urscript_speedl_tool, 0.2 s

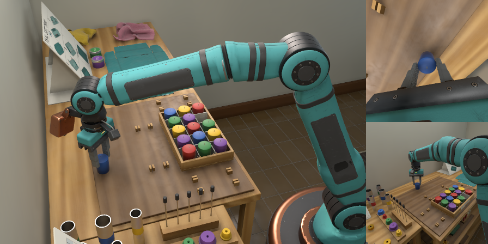R -255 767 845, 0 100 0, -46 0 -89, 42. Camera 827, -1 60 80, 100 1 0

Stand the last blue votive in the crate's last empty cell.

speedl(in_tool([-0.003, 0.003, -0.025, 0.00, 0.00, 0.00]), a=5)
rq_move(165)
